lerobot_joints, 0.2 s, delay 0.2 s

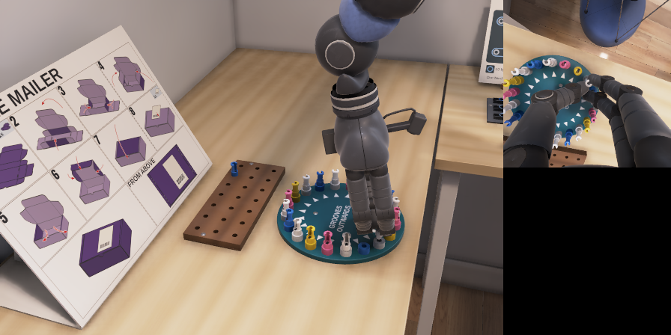R joints 132 31 -112 122 -71 42 74, 554 -90 53, -20 1 -98, -27 96 6, 0, tips 0 -8 175, 15 10 179, -15 1 176. Torso joints 313. Base. Camera 477 541 538, 33 -78 -53, -93 -36 -5
{"j1.pos": 132.0, "j2.pos": 30.7, "j3.pos": -111.9, "j4.pos": 122.3, "j5.pos": -71.1, "j6.pos": 41.7, "j7.pos": 74.0, "grip.pos": 0, "thumb_x.pos": 0.0, "thumb_y.pos": -8.2, "thumb_z.pos": 175.2, "index_x.pos": 15.2, "index_y.pos": 9.8, "index_z.pos": 178.5, "middle_x.pos": -15.2, "middle_y.pos": 1.5, "middle_z.pos": 175.7, "t1.pos": 313.2, "forward.pos": 0.0, "left.pos": 0.0, "turn_left.pos": 0.0}

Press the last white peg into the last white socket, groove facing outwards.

{"j1.pos": 133.9, "j2.pos": 28.1, "j3.pos": -116.1, "j4.pos": 120.5, "j5.pos": -69.4, "j6.pos": 45.4, "j7.pos": 74.6, "grip.pos": 0, "thumb_x.pos": 0.0, "thumb_y.pos": 7.6, "thumb_z.pos": 167.2, "index_x.pos": 15.2, "index_y.pos": -8.1, "index_z.pos": 170.6, "middle_x.pos": -15.2, "middle_y.pos": -7.2, "middle_z.pos": 171.6, "t1.pos": 311.9, "forward.pos": -0.1, "left.pos": 0.0, "turn_left.pos": 0.0}
